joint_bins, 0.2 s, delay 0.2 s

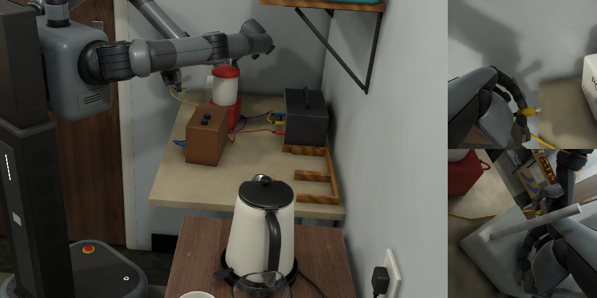R joints 85 43 -94 43 -39 85 44, 648 -124 80, 28 13 -95, -75 65 -13, 0, tips 15 40 106, 24 49 106, 6 44 69, -13 41 62. L joints 123 22 -122 93 -88 70 -23, 521 0 41, 26 -12 -96, -45 -89 -1, 0, tips 16 -33 108, 25 -54 110, 6 -46 63, -14 -43 56. Torso joints 578. Base. Camera -767 -1342 798, 67 57 -48, 67 -74 5

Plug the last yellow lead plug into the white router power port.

128 128 128 128 128 128 128 0 128 128 128 128 128 128 128 128 128 128 128 128 125 123 129 118 126 126 121 0 128 128 128 128 128 128 128 128 128 128 128 128 128 128 128 128
